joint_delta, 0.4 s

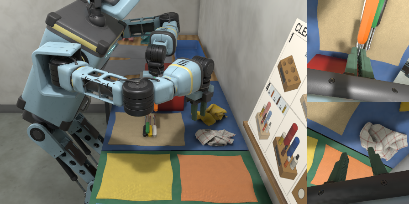R joints 117 32 -87 89 -92 93 97, 560 -162 135, 1 -1 -100, 64 77 0, 41. L joints 127 8 -97 110 -83 82 18, 371 -34 133, -1 0 -100, -99 -13 1, 5. Torso joints 384. Base. Camera 529 -1213 769, -12 87 -48, 99 14 0

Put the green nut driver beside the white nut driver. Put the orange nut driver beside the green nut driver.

R498480503472498505655500 L468468474484466477518495
